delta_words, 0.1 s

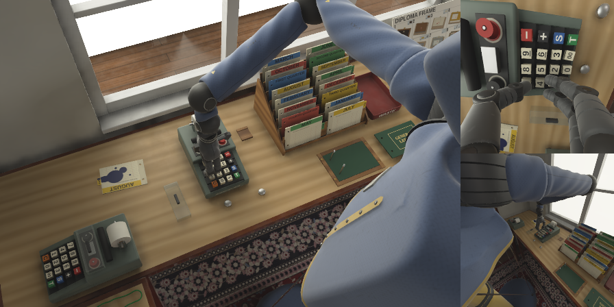R -39 1254 761, -1 100 2, 41 3 -91, 23, tips 0 -22 174, 15 23 178, -15 23 178. Base. Camera 1357, 3 84 54, 100 -3 0

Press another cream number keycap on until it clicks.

R right 2 down 4 near 3 tipnear 1 tipright 1 open 2t500497503i500500500m500500500 B500500500
